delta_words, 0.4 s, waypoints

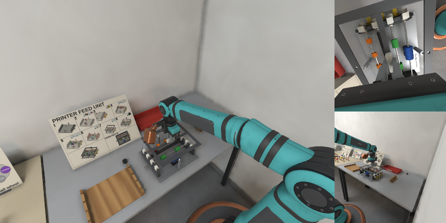R 9 668 617, 1 100 1, 55 0 -84, 13. Camera 793, -1 61 79, 100 1 0

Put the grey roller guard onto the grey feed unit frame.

R left 15 down 12 near 13 tipnear 1 ccw 2 close 13
